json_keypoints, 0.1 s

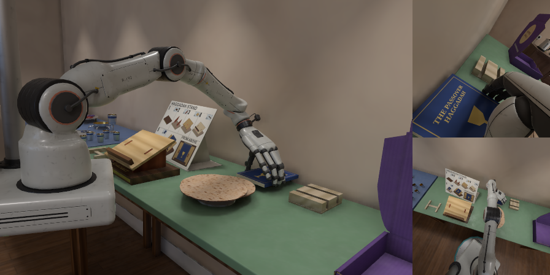R 759 263 37, 8 -1 -100, 32 -95 4, 136, tips 21 -22 172, 30 153 175, 6 153 176, -17 154 171, -40 147 146. Base. Camera 169 -770 419, 31 93 -20, 95 -31 4
{"arm": {"points": [748.7, 264.1, 156.1, 733.3, 336.8, 33.8, 784.1, 189.1, 39.4], "thumb": [21.0, -22.3, 172.0], "index": [29.9, 153.1, 174.8], "middle": [5.7, 152.8, 176.1], "ring": [-17.3, 154.1, 170.6], "little": [-40.2, 146.6, 146.1]}, "base": [0.0, 0.0, 0.000]}

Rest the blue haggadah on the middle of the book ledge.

{"arm": {"points": [748.8, 264.1, 156.1, 733.6, 336.2, 33.8, 783.9, 189.8, 39.4], "thumb": [21.0, -17.3, 175.0], "index": [29.9, 147.1, 177.8], "middle": [5.7, 147.8, 178.1], "ring": [-17.3, 148.1, 172.6], "little": [-39.2, 144.6, 147.1]}, "base": [0.1, 0.1, 0.000]}
